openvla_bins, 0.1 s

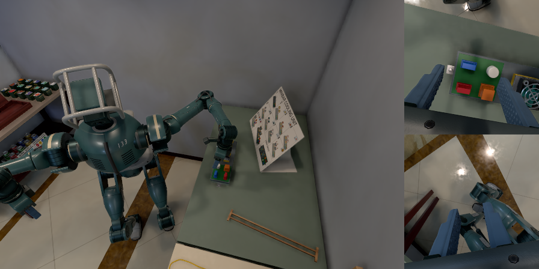R -614 284 789, 2 72 70, -85 -36 39, 31. L 72 129 1090, -21 67 72, 25 -67 70, 70. Base. Camera 1011, -2 -72 -69

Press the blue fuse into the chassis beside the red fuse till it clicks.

done
